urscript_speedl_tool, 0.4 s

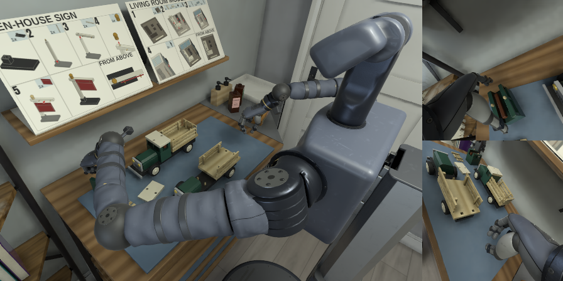R 199 670 905, 0 100 0, -99 0 11, 16, tips 14 32 124, 24 62 126, 7 62 125, -10 40 66, -21 39 59. L -370 697 644, 0 100 1, 92 0 -39, 96, tips 15 12 123, 24 -106 124, 6 -106 125, -10 -40 66, -22 -39 60. Base. Camera 820, 3 63 78, 100 -5 0

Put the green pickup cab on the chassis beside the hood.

speedl(in_tool([0.000, 0.000, 0.000, 0.00, 0.00, 0.00]), a=5) # right
rq_move(212) # right
set_thumb([0.000, 0.000, 0.000]) # right
set_index([0.000, 0.000, 0.000]) # right
set_middle([0.000, 0.000, 0.000]) # right
set_ring([0.000, 0.000, 0.000]) # right
set_little([0.000, 0.000, 0.000]) # right
speedl(in_tool([-0.001, 0.001, 0.093, 0.00, -0.02, 0.00]), a=5) # left
rq_move(0) # left
set_thumb([0.000, 0.000, 0.000]) # left
set_index([0.000, 0.000, 0.000]) # left
set_middle([0.000, 0.000, 0.000]) # left
set_ring([0.000, 0.000, 0.000]) # left
set_little([0.000, 0.000, 0.000]) # left
set_base([0.000, 0.000, 0.000])
